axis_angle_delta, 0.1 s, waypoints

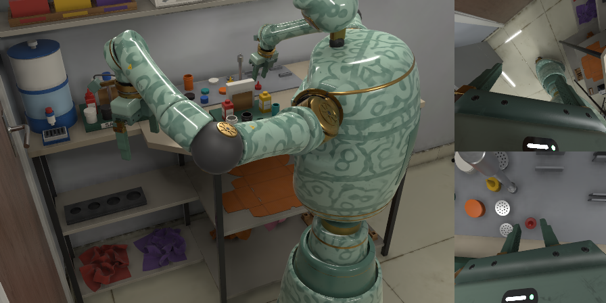R 467 -526 65, 27 -17 -95, -50 -86 1, 40. L 412 410 324, 0 0 -100, 0 -100 0, 110. Base. Camera -135 1150 889, 34 -76 -56, -92 -39 -3

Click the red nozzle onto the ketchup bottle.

right position: 0.0 0.0 -0.6; rotation: -0.97 -0.21 -0.12 0.1
left position: 0.0 0.0 0.0
base: 0.0 0.0 0.1
